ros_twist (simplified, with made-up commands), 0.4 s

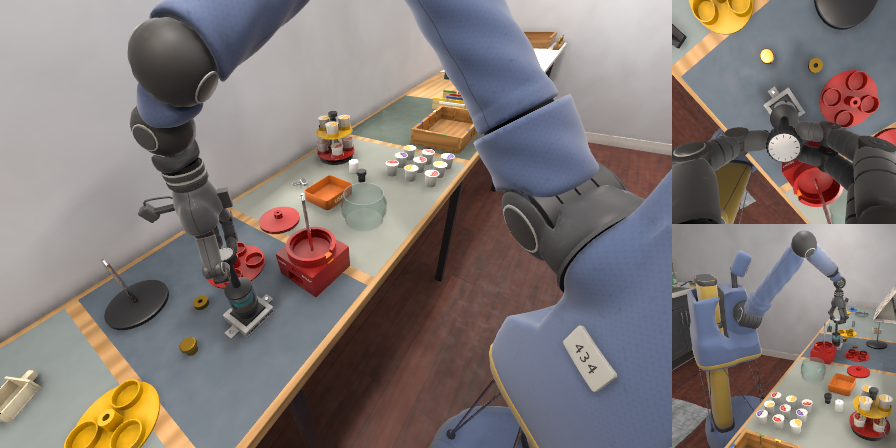R 631 -359 179, 0 -1 -100, 7 -100 1, 28, tips 0 -27 158, 15 22 159, -15 25 160. Base. Camera 465 77 579, -9 -77 -63, -98 18 -8

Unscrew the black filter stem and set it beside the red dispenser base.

twist: {linear: {x: -0.001, y: 0.001, z: 0.000}, angular: {x: 0.00, y: 0.00, z: -0.01}}
gripper: {position: 0.015}
thumb: {thumb_x: 0.000, thumb_y: -0.037, thumb_z: 0.018}
index: {index_x: 0.000, index_y: 0.033, index_z: 0.015}
middle: {middle_x: 0.000, middle_y: 0.035, middle_z: 0.015}
cmd_vel: {linear: {x: 0.000, y: 0.000}, angular: {z: 0.000}}
